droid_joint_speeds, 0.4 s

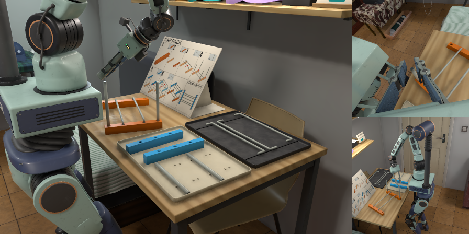R joints 54 29 56 139 18 55 -137, 215 146 231, -45 59 -67, 79 61 0, 24. Torso joints 397. Base. Camera -189 -873 498, 52 77 -37, 83 -56 0

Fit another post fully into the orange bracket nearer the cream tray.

[-0.05, 0.07, -0.05, 0.01, -0.04, -0.09, 0.01, 1.00, 0.000, 0.000, 0.000, 0.000]
